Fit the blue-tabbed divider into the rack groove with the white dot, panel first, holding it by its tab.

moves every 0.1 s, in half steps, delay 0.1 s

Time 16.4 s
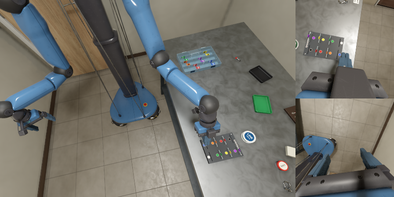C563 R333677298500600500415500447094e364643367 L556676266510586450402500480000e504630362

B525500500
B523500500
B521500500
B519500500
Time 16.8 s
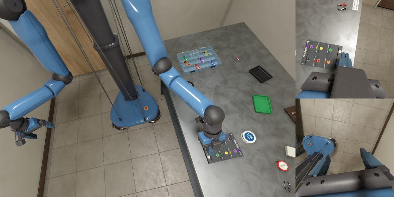C563 R335677288500600500415500447094e366643357 L558676257510586450402500480000e506630351

B517500499
B515500499
B513500500
B511500500
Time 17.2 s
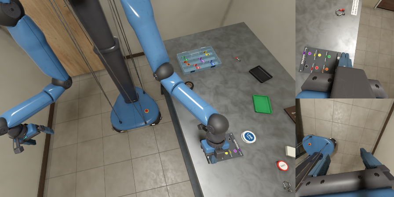C563 R336677281500600500415500447094e368643350 L559676250510586450402500480000e508630345

B508500500
B506500500
B504500500
hold
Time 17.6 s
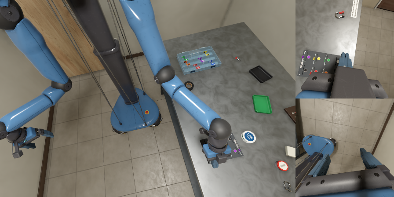C563 R337677278500600500415500447094e368643347 L559676246510586450402500480000e508630342

hold
L511508515
L521522528
L525538534
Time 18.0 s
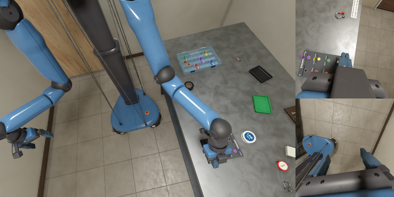C563 R337677278500600500415500447094e368643347 L562678249510586450402500480000e509631344

L525544534
L517542522
L507532509
L501516503
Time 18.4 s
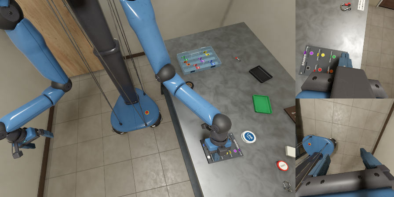C563 R337677278500600500415500447094e368643348 L565686254510586450402500480000e509632346

L500506500
hold
hold
hold
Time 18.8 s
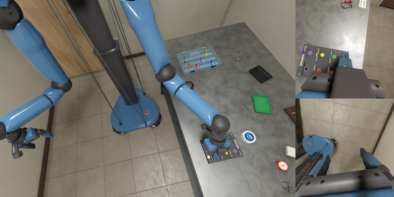C563 R337677278500600500415500447094e368643347 L565688254510586450402500480000e510632346

L499502502
L499506502500498500500
L500508500
L500510500
L500510500
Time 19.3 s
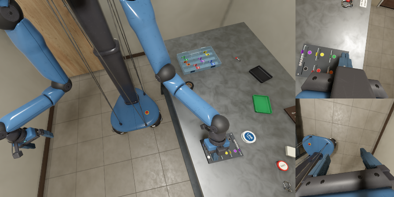C563 R337677278500600500415500447094e368643347 L566689254511586450402500479000e509632346

L499510502500498500500
L500508500
L500510500
L500510500
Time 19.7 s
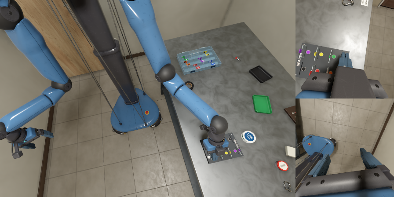C563 R337677278500600500415500447094e368643347 L566692254511586450402500479000e509631346

L500510500
L500508500
hold
L499502502
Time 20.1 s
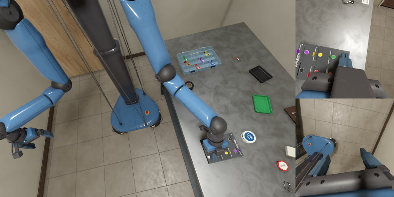C563 R337677278500600500415500447094e368643347 L566693254511586450402500479000e510631346

hold
hold
L499502502500500500520
hold
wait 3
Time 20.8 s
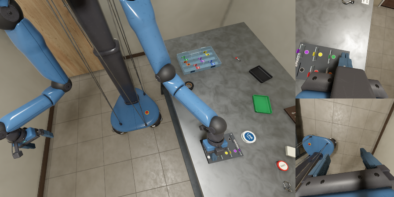C563 R337677278500600500415500447094e368643347 L565694254511586450402500479014e509632346

hold
L500490500
L500474500
L500456504
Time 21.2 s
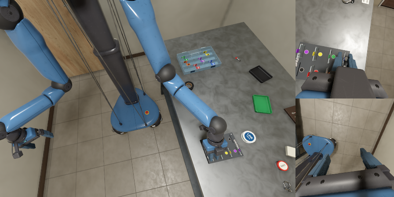C563 R337677278500600500415500447094e368643347 L565692254511586450402500479020e509632346

L497440512
L496436520
L494442526
L494450526
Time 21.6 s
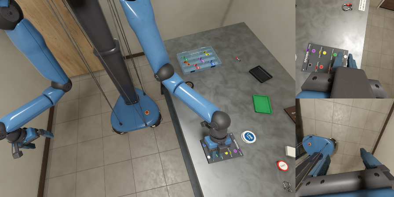C563 R337677278500600500415500447094e368643347 L565680258511586450402500479020e507634350

L495462522
L498478514
L500490506
hold
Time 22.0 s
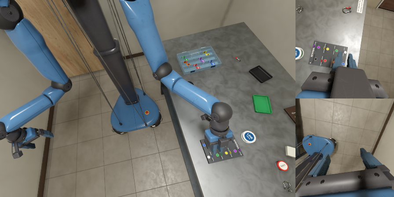C563 R337677278500600500415500447094e368643347 L564672262511586450402500479020e506635352

hold
hold
hold
hold
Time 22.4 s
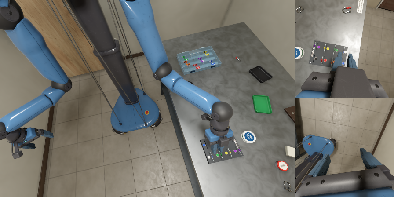C563 R337677278500600500415500447094e368643347 L564672262511586450402500479020e506635352

hold
hold
hold
hold
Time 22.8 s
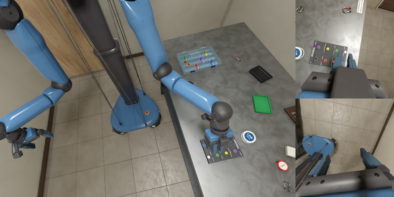C563 R337677278500600500415500447094e368643347 L564672262511586450402500479020e506635352

done
